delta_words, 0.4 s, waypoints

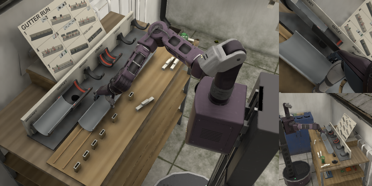R -146 1070 868, 0 100 0, -88 0 48, 81, tips 12 -9 103, 18 87 104, 3 84 105, -11 84 102, -23 84 88. Base. Camera 1116, 1 75 66, 100 -2 0

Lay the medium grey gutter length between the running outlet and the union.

R right 0 close 16t500515502i500495501m500496500r500497501l500499501 B500500500
